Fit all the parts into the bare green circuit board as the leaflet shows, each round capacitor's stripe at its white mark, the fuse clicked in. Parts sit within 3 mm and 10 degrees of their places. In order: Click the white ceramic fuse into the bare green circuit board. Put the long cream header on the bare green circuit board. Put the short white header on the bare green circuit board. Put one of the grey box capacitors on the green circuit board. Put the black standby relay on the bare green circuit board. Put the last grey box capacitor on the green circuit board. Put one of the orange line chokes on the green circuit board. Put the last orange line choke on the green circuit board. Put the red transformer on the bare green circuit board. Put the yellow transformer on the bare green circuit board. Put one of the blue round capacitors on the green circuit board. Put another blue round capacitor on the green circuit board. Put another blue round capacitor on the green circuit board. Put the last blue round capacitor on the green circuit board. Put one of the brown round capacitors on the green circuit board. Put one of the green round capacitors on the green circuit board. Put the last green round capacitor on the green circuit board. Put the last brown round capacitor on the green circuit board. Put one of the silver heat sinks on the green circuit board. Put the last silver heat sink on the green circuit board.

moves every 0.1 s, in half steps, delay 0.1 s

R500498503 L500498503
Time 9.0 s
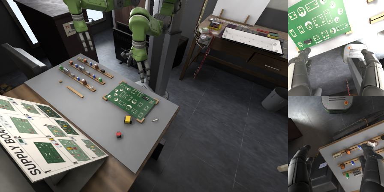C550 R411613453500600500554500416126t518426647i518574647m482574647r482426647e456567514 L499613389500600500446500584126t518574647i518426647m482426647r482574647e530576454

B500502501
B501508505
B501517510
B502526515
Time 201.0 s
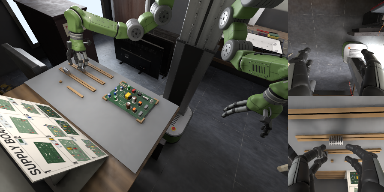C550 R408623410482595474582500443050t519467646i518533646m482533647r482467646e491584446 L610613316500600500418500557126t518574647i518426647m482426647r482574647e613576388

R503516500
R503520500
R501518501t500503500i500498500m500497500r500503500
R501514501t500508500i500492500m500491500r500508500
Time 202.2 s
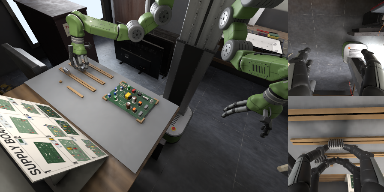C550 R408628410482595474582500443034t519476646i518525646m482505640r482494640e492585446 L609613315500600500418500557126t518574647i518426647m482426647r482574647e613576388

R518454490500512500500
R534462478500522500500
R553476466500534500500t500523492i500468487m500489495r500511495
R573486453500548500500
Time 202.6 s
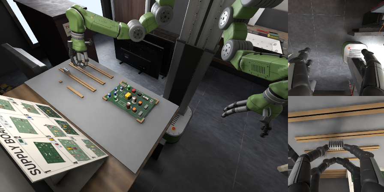C550 R412621408480595476577500436034t519476646i518526646m482505641r482494641e495585445 L609613316500600500418500557126t518574647i518426647m482426647r482574647e613576388

R588494443500560500500t500521492i500469488m500490495r500510495
R600498435500568500500t500521493i500470489m500491496r500509496
R609500429499574499500t500520493i500472489m500493496r500508496
R613500428499576499500t500519494i500472490m500493497r500507497
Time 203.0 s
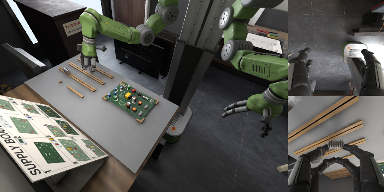C550 R430619397471595487544501410034t519476646i518526646m482505641r482494641e508589442 L610613315500600500418500557126t518574647i518426647m482426647r482574647e613576388

R616500428500576497500i500473491m500494497r500506497
R614500430500576497500t500518494i500474491m500495498
R610500431499572499500t500517494i500475491m500496498r500505498
R600500437499564499500i500476492r500504498
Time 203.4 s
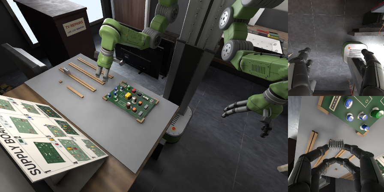C550 R454619382469595504489500401034t519476647i518526647m482505641r482494641e516590436 L610613315500600500418500557126t518574647i518426647m482426647r482574647e613576388

R586500447500556497500t500516495m500497499r500503499
R564502461500542497500i500477493
R544506474499528499500t500515495m500498499r500503499
R526516487499516499500i500478493r500502499
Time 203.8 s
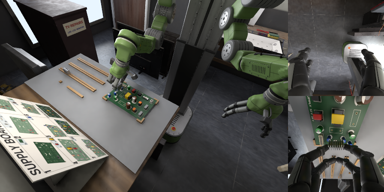C550 R472619371473595516450500413034t519476647i518526647m482506641r482493642e519586427 L610613315500600500418500557126t518574647i518426647m482426647r482574647e613576388

R512522495499508499500
R503522500
R501518501
R500512503
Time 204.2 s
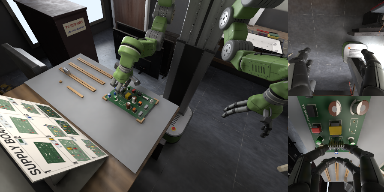C550 R476624369474595517443500418034t519476647i518526647m482506641r482493642e520588426 L610613315500600500418500557126t518574647i518426647m482426647r482574647e613576388

Rm500498499
Re503470503
Re503470503
Re503470503
Re503470503
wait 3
R500500503
hold
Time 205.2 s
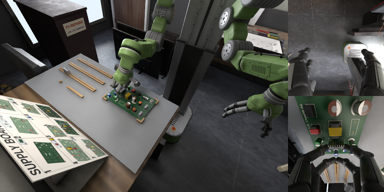C550 R476625369475595517443500418034t519476647i518526647m482506641r482493642e520589426 L610613315500600500418500557126t518574647i518426647m482426647r482574647e613576388

R500498503
Re503468503
Re503470503
hold
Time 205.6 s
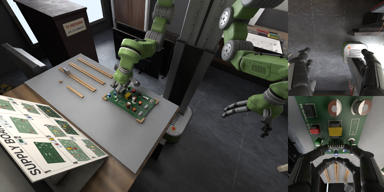C550 R475625369475595517443500418034t519476647i518526647m482506641r482493642e520589426 L610613315500600500418500557126t518574647i518426647m482426647r482574647e613576388

hold
R500500503
R500502506
R500502506
R501504504
R501506501
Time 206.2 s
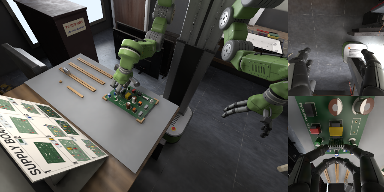C550 R475626369475595517443500418034t519476647i518526647m482506641r482493642e520589427 L610613315500600500418500557126t518574647i518426647m482426647r482574647e613576388

R501506501
R501506501
Re499492499
R500500503
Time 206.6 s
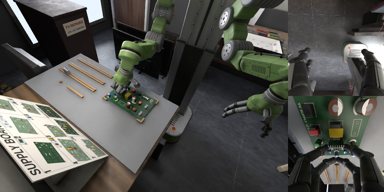C550 R476628369475595517443500418034t519476647i518526647m482506641r482493642e520590427 L610613315500600500418500557126t518574647i518426647m482426647r482574647e613576388

R500500503500500500500
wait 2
Rt500507498i500489497m500499499r500501499
R500498503t500499500i500499500m500499500r500501500
Ri500501500m500501500r500499500
Rt500499500i500502500m500502500r500498500
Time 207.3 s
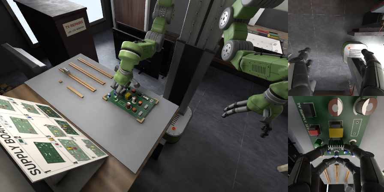C550 R475628369475595517443500418037t519474647i518527647m482507642r482492642e520590427 L610613315500600500418500557126t518574647i518426647m482426647r482574647e613576388

Rt500499500i500502500m500503500r500497500
R501498501t500498500i500502500m500503500r500497500
R501492501t500493500i500506500m500515503r500486503
R500486503t500504500i500496500m500512505r500489505
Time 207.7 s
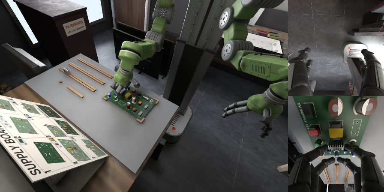C550 R476627369475595517443500418041t519472647i518530647m482510642r482489642e520590427 L610613315500600500418500557126t518574647i518426647m482426647r482574647e613576388

R497480503
R493478507t500506500
R480484510t500504500i500494500
R464494519501500501500i500498500m500499500r500502500
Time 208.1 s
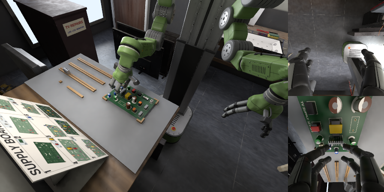C550 R474624370475595517443500418033t519476647i518526647m482521646r482479647e520588427 L610613315500600500418500557126t518574647i518426647m482426647r482574647e613576388

R440498529503500503500t500508498i500490497m500490497r500510497
R420498537t500501500i500497500m500500501r500500499
R400498547503500503500m500502501r500497500
R385498555503500506500i500502501
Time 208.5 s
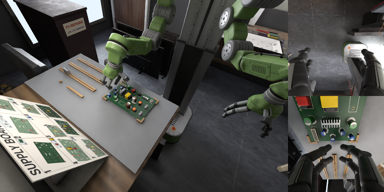C550 R460623376474595519443500418023t519481646i518519646m482517646r482483645e515588427 L610613315500600500418500557126t518574647i518426647m482426647r482574647e613576388

R378498558503500506500t500499500m500502500
R374496560503500506500
R374498560503500506500
R374498560503500506500
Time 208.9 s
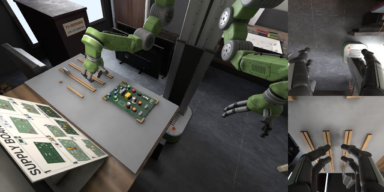C550 R434623388471593521443501418026t519479647i518521647m482521647r482479646e505588427 L610613315500600500418500557126t518574647i518426647m482426647r482574647e613576388

R375498558503500506500
R376496560501500507500
R384496556501498507500
R392496551503498506500
